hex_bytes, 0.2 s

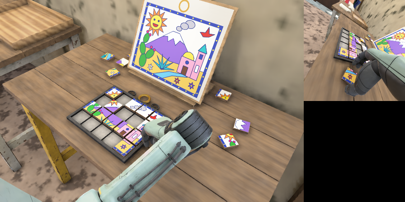R 13 636 452, 0 100 1, -44 -1 90, 74, tips 20 9 149, 31 103 150, 8 103 150, -13 48 79. Base. Camera 674, 0 68 73, 100 0 0

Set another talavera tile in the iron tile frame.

7F27FC8AB81C8077E382F8018568008007A88008007A9800800800800800800800
